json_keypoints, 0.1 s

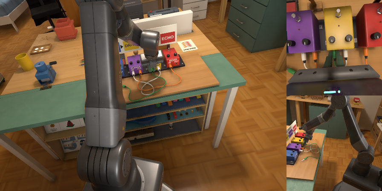R 641 21 57, 32 14 -94, 40 -91 0, 12. Camera -106 -208 631, 66 27 -70, 26 -96 -13
{"arm": {"points": [602.0, 3.7, 168.9, 634.1, 35.3, 56.5, 647.1, 5.9, 56.6]}}

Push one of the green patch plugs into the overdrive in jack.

{"arm": {"points": [601.1, 3.2, 170.0, 629.9, 42.8, 57.7, 649.8, -2.0, 57.7]}}
